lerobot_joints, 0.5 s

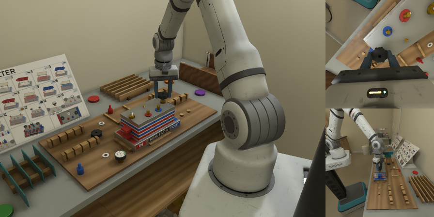R joints 47 38 103 0 38 -167, 427 -394 160, 0 0 -100, 86 51 0, 44. Torso joints 589. Base. Camera 55 580 703, 31 -81 -50, -93 -36 1
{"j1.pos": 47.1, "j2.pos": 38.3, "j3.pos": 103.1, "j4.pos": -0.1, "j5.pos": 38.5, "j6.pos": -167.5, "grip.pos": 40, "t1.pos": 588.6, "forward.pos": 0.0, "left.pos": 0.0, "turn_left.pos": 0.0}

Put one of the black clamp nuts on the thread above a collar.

{"j1.pos": 47.1, "j2.pos": 39.2, "j3.pos": 103.1, "j4.pos": 0.0, "j5.pos": 37.7, "j6.pos": -160.6, "grip.pos": 31, "t1.pos": 588.5, "forward.pos": 0.1, "left.pos": 0.0, "turn_left.pos": 0.0}
